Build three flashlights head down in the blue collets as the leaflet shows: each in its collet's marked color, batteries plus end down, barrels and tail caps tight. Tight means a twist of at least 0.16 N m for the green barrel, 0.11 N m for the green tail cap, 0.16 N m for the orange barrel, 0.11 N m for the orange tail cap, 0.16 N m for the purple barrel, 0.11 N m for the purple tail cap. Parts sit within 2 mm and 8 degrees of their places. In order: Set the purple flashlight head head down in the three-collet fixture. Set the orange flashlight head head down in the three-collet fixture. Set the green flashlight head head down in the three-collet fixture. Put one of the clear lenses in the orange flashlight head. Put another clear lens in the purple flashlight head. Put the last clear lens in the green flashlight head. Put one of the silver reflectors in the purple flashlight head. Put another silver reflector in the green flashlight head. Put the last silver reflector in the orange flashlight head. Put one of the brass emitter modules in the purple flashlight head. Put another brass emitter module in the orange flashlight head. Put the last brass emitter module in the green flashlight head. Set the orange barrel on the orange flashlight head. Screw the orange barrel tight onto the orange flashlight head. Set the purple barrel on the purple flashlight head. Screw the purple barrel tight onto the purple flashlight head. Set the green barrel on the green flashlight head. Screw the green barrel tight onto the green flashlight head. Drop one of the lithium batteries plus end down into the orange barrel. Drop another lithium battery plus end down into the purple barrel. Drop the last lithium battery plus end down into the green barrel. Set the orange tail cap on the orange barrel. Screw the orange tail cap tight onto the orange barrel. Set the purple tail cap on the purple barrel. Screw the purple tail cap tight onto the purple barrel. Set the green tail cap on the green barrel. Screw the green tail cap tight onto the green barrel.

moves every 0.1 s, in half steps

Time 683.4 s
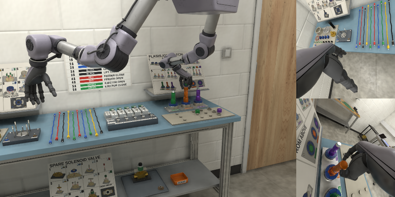C516 R559595646500600500597500474017t515524624i522568626m505545563r488543556l472540551e573526584 L388563487532593481578463449096t515512623i526395624m505394625r484394622l460398603e465518450

R504502499500408500500t500496500m500499506r500499505l500499504
R506502497500394500500m500500506r500499505l500499504
R506500500501390501500m500500506r500499505l500499505
R504500502501390501500m500500505r500499504
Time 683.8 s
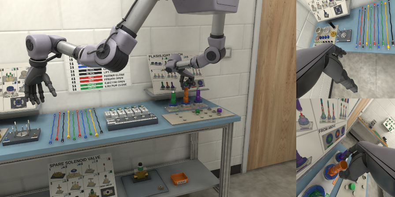C516 R559595646500600499586500551023t515521624i523572626m505544571r489541563l473539557e584531571 L388563487532593481578463449096t515512623i526395624m505394625r484394622l460398603e465518450

R504500502501392501500m500500504r500498504l500499503
R503500503501392501500l500499502
R503500503501388501500
R504500504501390501500m500500501
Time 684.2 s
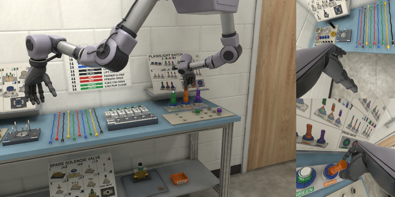C516 R560596646501600499526500597023t515520624i523572626m505544574r489540566l473538559e603530562 L388563487532593481578463449096t515512623i526395624m505394625r484394622l460398603e465518450

R504500504501390501500
R501500504500390503500
R498498504498392504500
R500498506500398506500
